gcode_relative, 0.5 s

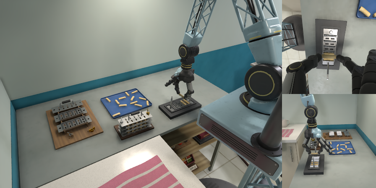R 494 -40 931, -1 0 -100, 100 -8 -1, 46, tips 0 -35 176, 30 121 160, 0 34 178, -30 115 165. Base. Camera -162 745 1590, 67 -49 -56, -58 -82 1

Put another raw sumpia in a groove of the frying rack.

G91 G1 X0.4 Y-0.5 Z-47.3 A0.0 B0.0 C0.0 S42.5
